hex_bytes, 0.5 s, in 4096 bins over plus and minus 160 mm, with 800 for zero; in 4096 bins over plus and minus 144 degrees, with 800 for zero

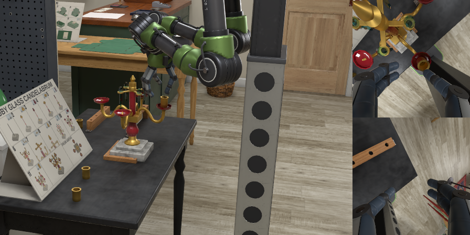R -30 530 2132, 30 88 37, 51 -47 72, 65, tips 0 -42 146, 12 40 146, -12 40 147. L -44 492 1753, -3 100 5, 88 1 48, 48, tips 0 33 145, 12 -32 147, -12 -32 147. Base. Camera 1491, 1 32 95, 100 -3 0

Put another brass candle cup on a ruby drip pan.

8008008008008008007B98008008008008008008008008007F82998908017FC6179C4800800800800800800800800800800800800
